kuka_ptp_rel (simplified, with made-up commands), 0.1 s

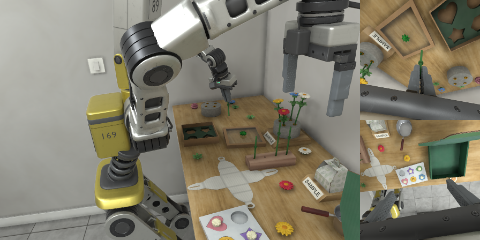R joints 1 141 6 69 139 -111 -9, 323 -461 1243, 0 0 -100, 0 -100 0, 110. L joints 135 40 -126 118 -82 74 -78, 433 195 987, 29 16 -94, -54 84 -3, 4. Torso joints 348. Base. Camera 26 -832 1418, 16 89 -43, 97 -21 -9

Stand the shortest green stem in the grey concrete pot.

R: PTP_REL {A1 -0.01, A2 -0.02, A3 -0.01, A4 -0.08, A5 -0.01, A6 -0.04, A7 -0.06}
L: PTP_REL {A1 -0.47, A2 4.85, A3 0.73, A4 1.25, A5 -2.32, A6 2.76, A7 0.01}
L: GRIP(0.0)
